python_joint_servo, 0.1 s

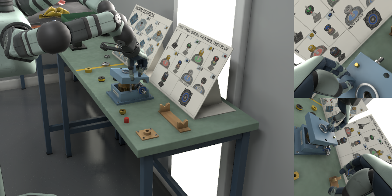R joints 162 71 27 117 50 -15 -78, 449 -312 171, 0 0 -100, 82 58 0, 20, tips 13 16 105, 13 62 105, 5 37 62, -9 34 55. L joints 122 -15 55 72 52 -18 6, 526 -107 123, -23 -10 -97, -97 -2 23, 8, tips 13 -31 104, 20 -52 105, 6 -51 105, -8 -36 47. Torso joints 753. Base. Camera -65 -1546 695, 37 83 -42, 91 -41 1
right.servo_j([2.820, 1.244, 0.477, 2.049, 0.877, -0.265, -1.369])
right.gripper.move(0.020)
right.move_thumb(0.013, 0.016, 0.105)
right.move_index(0.013, 0.062, 0.105)
right.move_middle(0.005, 0.037, 0.062)
right.move_ring(-0.009, 0.034, 0.055)
left.servo_j([2.137, -0.259, 0.962, 1.264, 0.907, -0.316, 0.108])
left.gripper.move(0.008)
left.move_thumb(0.013, -0.031, 0.104)
left.move_index(0.020, -0.052, 0.105)
left.move_middle(0.006, -0.051, 0.105)
left.move_ring(-0.008, -0.036, 0.047)
torso.move(0.753)
base.move(0.000, 0.000, 0.000)

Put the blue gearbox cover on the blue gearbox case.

right.servo_j([2.822, 1.246, 0.476, 2.050, 0.878, -0.264, -1.370])
right.move_index(0.013, 0.063, 0.105)
right.move_ring(-0.009, 0.034, 0.054)
left.servo_j([2.136, -0.261, 0.965, 1.267, 0.907, -0.314, 0.112])
left.gripper.move(0.000)
left.move_thumb(0.014, -0.052, 0.095)
left.move_index(0.018, -0.040, 0.101)
left.move_middle(0.005, -0.042, 0.102)
